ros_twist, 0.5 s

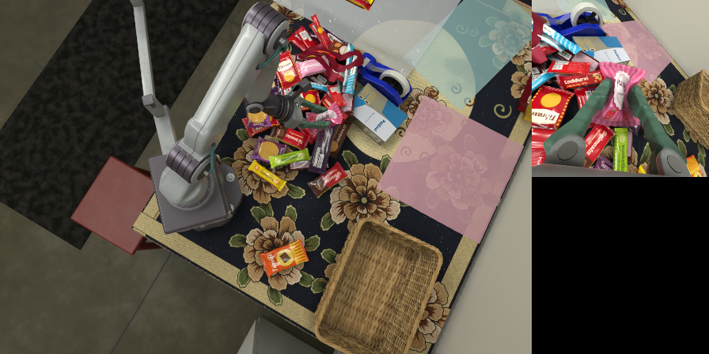R 390 98 157, 82 -25 -51, -15 -96 23, 27. Camera 159 -140 1007, 4 14 -99, 96 -27 0

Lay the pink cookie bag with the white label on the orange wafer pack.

twist: {linear: {x: -0.067, y: -0.138, z: -0.024}, angular: {x: 0.08, y: 0.05, z: -0.71}}
gripper: {position: 0.027}
